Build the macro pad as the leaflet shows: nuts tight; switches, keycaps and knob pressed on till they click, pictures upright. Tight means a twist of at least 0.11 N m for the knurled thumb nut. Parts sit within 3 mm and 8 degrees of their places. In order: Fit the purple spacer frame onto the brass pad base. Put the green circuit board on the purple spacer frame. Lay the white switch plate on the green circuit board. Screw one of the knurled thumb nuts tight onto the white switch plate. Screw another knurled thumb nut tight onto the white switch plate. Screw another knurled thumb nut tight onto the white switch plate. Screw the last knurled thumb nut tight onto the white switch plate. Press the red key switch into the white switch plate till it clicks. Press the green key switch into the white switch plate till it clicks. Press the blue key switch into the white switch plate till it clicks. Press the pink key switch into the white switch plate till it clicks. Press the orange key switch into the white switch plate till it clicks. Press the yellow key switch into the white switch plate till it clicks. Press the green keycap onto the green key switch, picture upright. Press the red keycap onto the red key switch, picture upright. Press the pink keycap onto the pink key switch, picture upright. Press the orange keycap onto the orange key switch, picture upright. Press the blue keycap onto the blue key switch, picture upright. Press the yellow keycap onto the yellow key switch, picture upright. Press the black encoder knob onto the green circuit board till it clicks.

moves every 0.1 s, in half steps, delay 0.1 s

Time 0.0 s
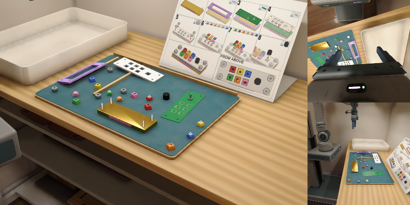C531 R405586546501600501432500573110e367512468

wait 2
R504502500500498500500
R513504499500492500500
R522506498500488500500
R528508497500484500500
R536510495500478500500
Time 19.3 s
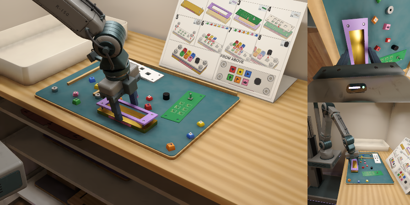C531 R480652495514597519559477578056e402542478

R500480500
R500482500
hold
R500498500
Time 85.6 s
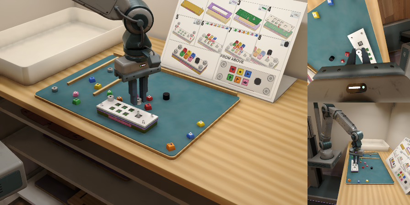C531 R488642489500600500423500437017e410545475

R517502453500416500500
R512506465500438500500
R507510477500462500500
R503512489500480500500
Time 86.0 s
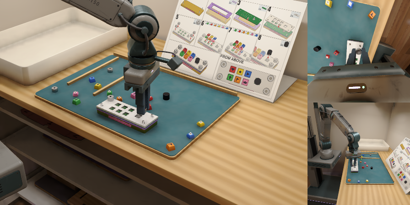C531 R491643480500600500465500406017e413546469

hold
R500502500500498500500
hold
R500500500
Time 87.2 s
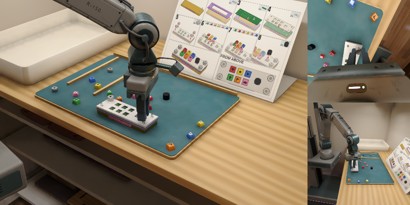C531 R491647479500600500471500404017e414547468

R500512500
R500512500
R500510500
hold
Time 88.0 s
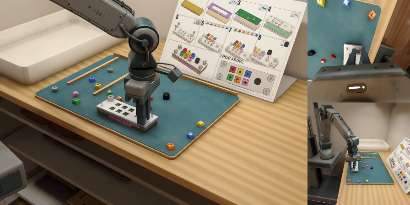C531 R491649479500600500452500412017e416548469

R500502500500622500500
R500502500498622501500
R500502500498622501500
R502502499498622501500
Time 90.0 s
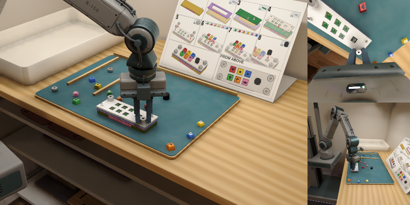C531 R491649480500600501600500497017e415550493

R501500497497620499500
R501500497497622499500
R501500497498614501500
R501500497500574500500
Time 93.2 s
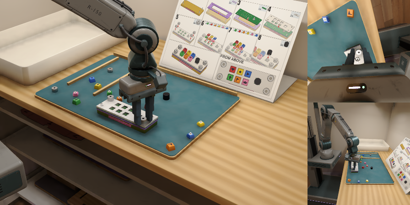C531 R491649479500600500424500434024e415548471

R500500500501386502500
R500500500500426500500
R500500500500468500500
hold
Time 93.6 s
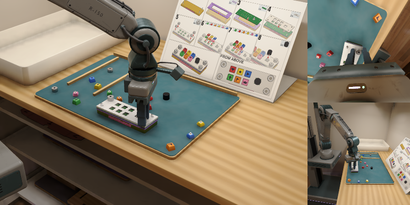C531 R491650479500600500479500402024e416548467

R500500500
R500500500500510500490
R500500500500550500500
R500500500499596498500
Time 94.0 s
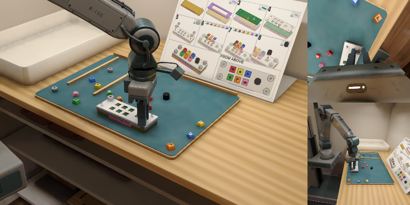C531 R491649479500600500475500403017e416548467

R500500500499622498500
R500500500500628500500
R500500500500628500496
R500500500498628501500
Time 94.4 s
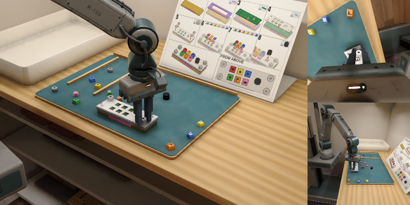C531 R491649479500600501412500453017e415548471

R500500500498628501500
R500500500498628501500
R500500500498628501500
R502500499498628501500
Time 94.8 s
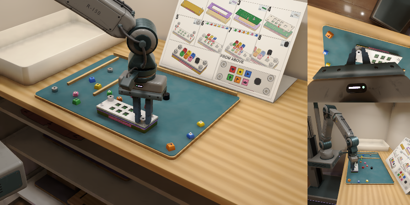C531 R491650479500600500408500540017e415548476

R502500499500628500500
R502500499499628498500
R502500499497628499500
R502500499497628499500
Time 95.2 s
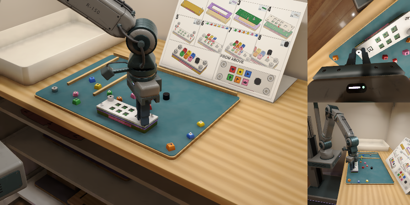C531 R491650479500600500474500597017e415548480

R502500499499628498500
R502500499499628498500
R502500499500628500500
R502500499500628500500
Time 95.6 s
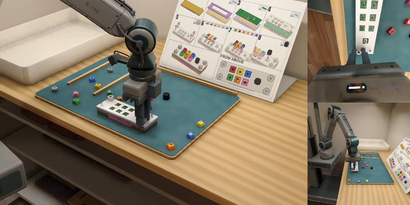C531 R491650480500600500559500580017e415548486

R502500499497628499500
R501500497497628499500
R501500497497628499500
R501500497500628500500
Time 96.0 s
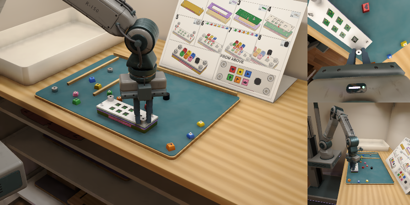C531 R491650480500600500600500504017e415550491

R501500497500628500500
R501500497497628499500
R501498497497628499500
R501498497497620499500
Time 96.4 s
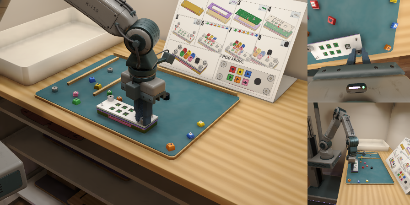C531 R491650480500600500565500424017e415552498

R501498497499578498500
R501498497500532500500
hold
hold
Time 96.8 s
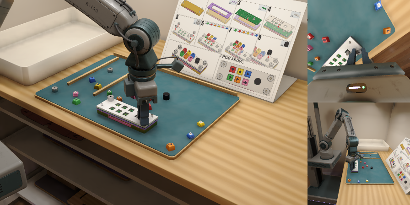C531 R491650480500600501525501403017e415554504

R500500500500500500500
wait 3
R501500497500448500510
R501500497500398500507
R501500497500374500500
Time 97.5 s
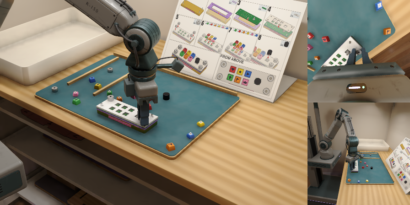C531 R491650480500600500535500406017e415554503

R501500497500372500500
R501500497500370500500
R500500500500372500500
R498500501502372499500
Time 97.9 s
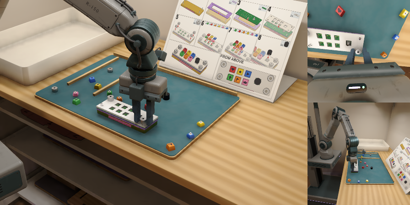C531 R491650479500600500595500469024e415551495

R500500500501372502500
R500500500501372502500
R501500502501372502500
R500500500500372500500
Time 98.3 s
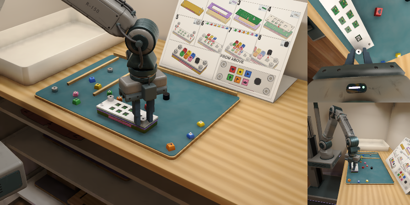C531 R491650479500600500584500555024e415549488

R500498500502372499500
R498500501503372501500
R500500500501374502500
R500500500500374500500
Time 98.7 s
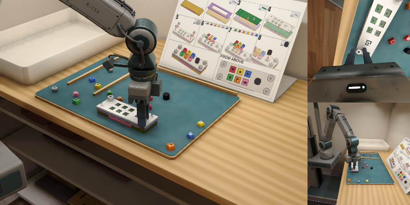C531 R491650479500600500509500600024e415548482

R500500500500372500500
R499500498500372500500
R500500500500372500500
R500500500503372501500
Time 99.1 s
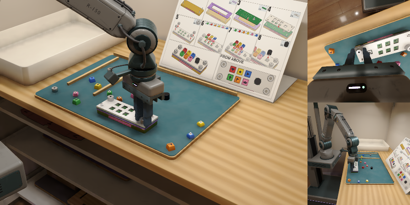C531 R491650479500600500428500570024e415548478

R500500500503372501500
R500500500500372500500
R499500503500372500500
R498500501502372499500
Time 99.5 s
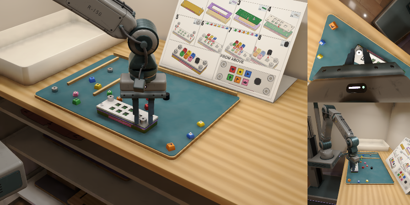C531 R491650479500600500401500487024e415548473

R500500500503374501500
R500500500502374499500
R501500502500380500500
R500500500500422500500
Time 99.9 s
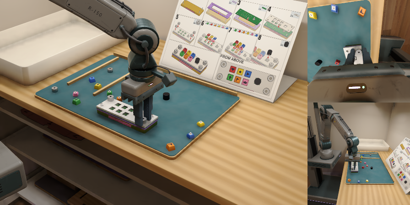C531 R491650479500600500447500415024e416548468

R500500500500468500500
R500500500
hold
R500500500500508500490
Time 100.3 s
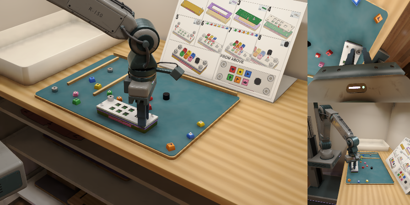C531 R491650479500600500480500402024e416548467

R500500500500550500500
R500500500500596500500
R500500500500622500500
R500500500500628500496
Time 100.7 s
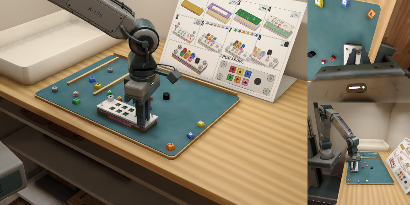C531 R491650479500600500450500414017e416548468

R500500500498628501500
R500500500498628501500
R500500500498628501500
R500500500498628501500
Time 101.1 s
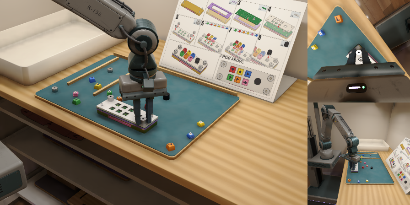C531 R491650479500600500401500485017e415548473

R500500500498628501500
R502500499498628501500
R502500499499628498500
R502500499499628498500
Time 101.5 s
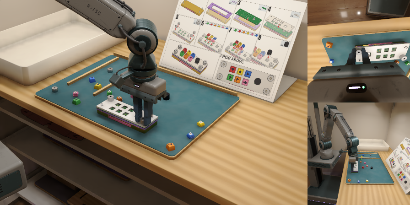C531 R491650479500600500427500568017e415548478

R502500499497628499500
R502500499498628501500
R502500499500628500500
R502500499499628498500
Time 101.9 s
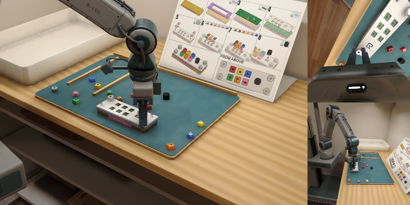C531 R491650479500600500508500600017e415548483

R502500499497628499500
R502498499497628499500
R502498499499628498500
R502498499499628498500
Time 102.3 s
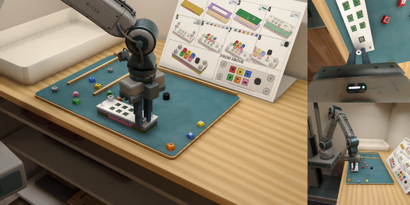C531 R491650480500600500583500556017e415549488

R501498497500628500500
R501498497500628500500
R501498497498628501500
R501498497497628499500
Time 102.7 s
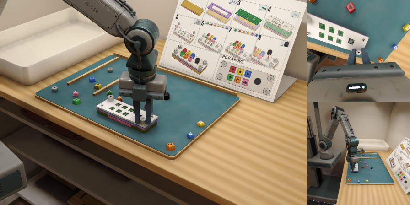C531 R491650480500600501596500471017e415550494

R501498497497628499500
R501498497497620499500
R501498497500578500500
R501498497500532500500
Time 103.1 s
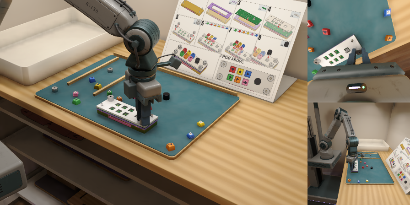C531 R491650480500600500538500408017e415553502

hold
hold
R501498497500450500510
R501498497500400500507
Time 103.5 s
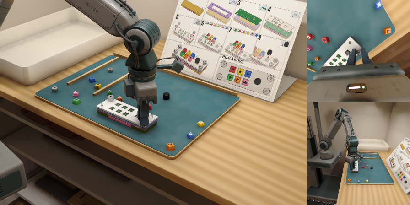C531 R491650480500600501524501403017e415554503

R500500500500372500500
R499502503500370500500
R498500501500372500500
R499500498500372500500
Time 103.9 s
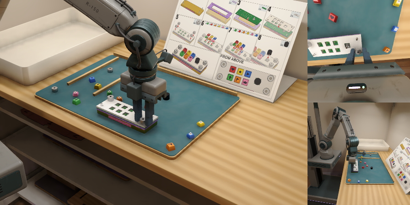C531 R491650479500600500586500448024e415551496

R500500500501372502500
R501500502501372502500
R500500500503372501500
R500500500502372499500
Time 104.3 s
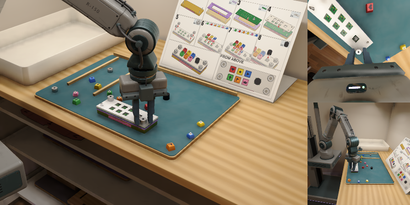C531 R491650479500600500594500535024e415549489

R500500500500372500500
R500500500500374500500
R500500500501374502500
R500500500501372502500
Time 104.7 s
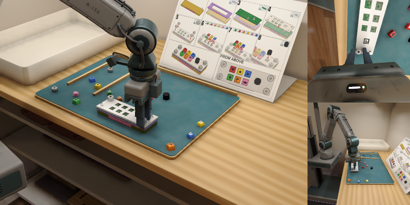C531 R491650479500600500532500595024e415548484

R500500500500372500500
R498500501502372499500
R498500501503372501500
R500500500501372502500
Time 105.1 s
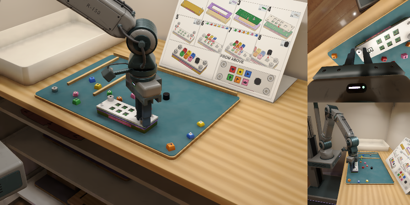C531 R491650479500600500446500584024e415548479

R500500500500372500500
R500500500502372499500
R500500500502372499500
R500500500500374500500
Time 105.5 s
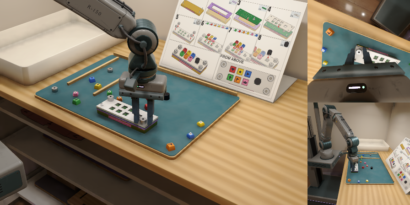C531 R491650479500600500400500510024e415548474

R500500500500372500500
R500500500500372500500
R500500500502372499500
R498500501503382501500
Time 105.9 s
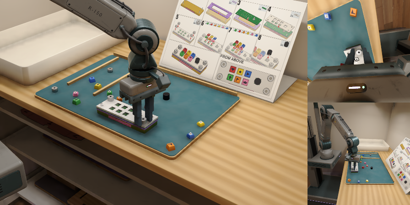C531 R491650479500600500430500428024e416548469

R500500500500422500500
R500500500500468500500
hold
hold
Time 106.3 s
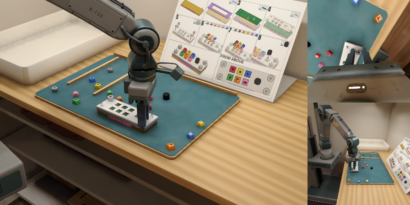C531 R491650479500600500480500402024e416548466

R502500499500550500490
R500500500500600500500
R500500500500626500500
R501500502498628501500
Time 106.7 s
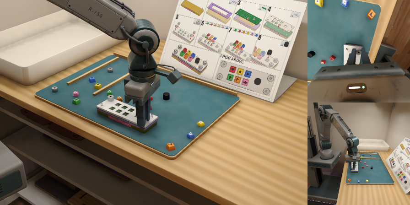C531 R491650479500600500450500414017e416548468

R501500502498628501500
R501500502498628501496
R501500502499628498500
R501500502499628498500
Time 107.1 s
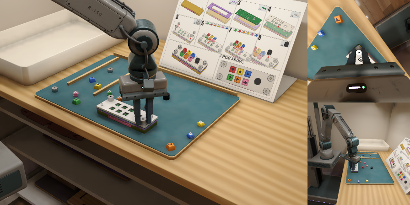C531 R491650479500600500401500485017e416548473

R501500502500628500500
R503500501500628500500
R503500501498628501500
R503500501498628501500
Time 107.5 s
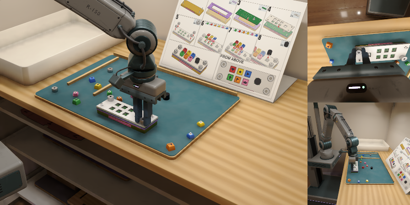C531 R491650479500600500427500568017e415548477

R503500501499628498500
R503500501499628498500
R503500501499628498500
R504500500497628499500
